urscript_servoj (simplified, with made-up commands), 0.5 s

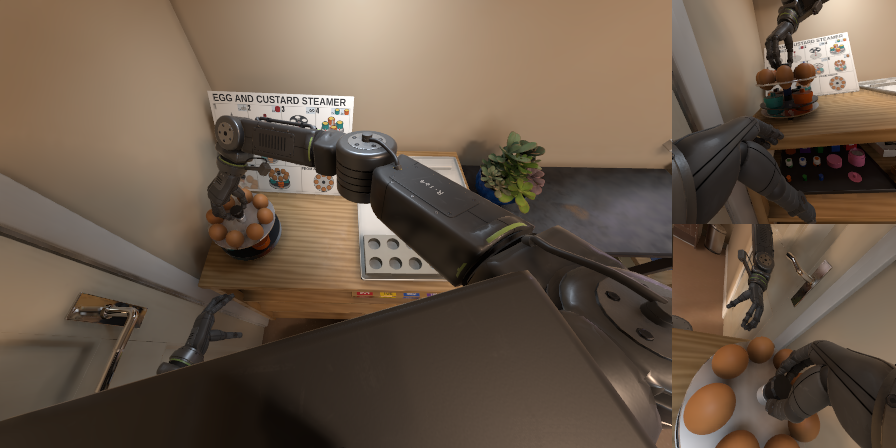R joints 75 -10 -87 42 112 -72 -78, 497 154 138, 0 -1 -100, -53 85 -1, 28, tips 13 19 104, 20 59 105, 5 60 105, -8 34 56, -18 33 50. L joints -53 26 6 121 93 -17 -38, 265 218 8, 27 -57 -78, -96 -9 -27, 81, tips 13 10 103, 18 -89 104, 3 -90 105, -11 -90 102, -24 -88 86. Torso joints 798. Base. Head -15 60. Camera 117 -15 631, 48 -13 -87, -26 -97 0
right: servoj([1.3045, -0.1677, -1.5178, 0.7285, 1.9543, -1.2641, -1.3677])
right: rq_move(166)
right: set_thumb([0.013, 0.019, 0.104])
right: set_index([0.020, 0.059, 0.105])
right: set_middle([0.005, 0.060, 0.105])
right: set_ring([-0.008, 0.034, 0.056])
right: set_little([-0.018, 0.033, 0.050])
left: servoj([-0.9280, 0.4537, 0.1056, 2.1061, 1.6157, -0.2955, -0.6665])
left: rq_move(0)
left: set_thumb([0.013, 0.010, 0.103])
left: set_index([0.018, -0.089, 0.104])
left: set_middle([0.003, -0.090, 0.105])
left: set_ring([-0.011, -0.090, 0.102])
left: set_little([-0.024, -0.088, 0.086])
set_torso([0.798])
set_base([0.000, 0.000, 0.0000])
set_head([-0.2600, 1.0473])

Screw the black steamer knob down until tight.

right: servoj([1.3836, 0.0527, -1.7061, 1.2208, 1.7156, -0.7831, -0.4788])
right: rq_move(218)
right: set_thumb([0.013, 0.026, 0.104])
right: set_index([0.019, 0.054, 0.105])
right: set_middle([0.005, 0.055, 0.104])
right: set_ring([-0.008, 0.034, 0.055])
left: servoj([-0.9249, 0.4537, 0.1028, 2.1023, 1.6176, -0.2950, -0.6693])
set_torso([0.799])
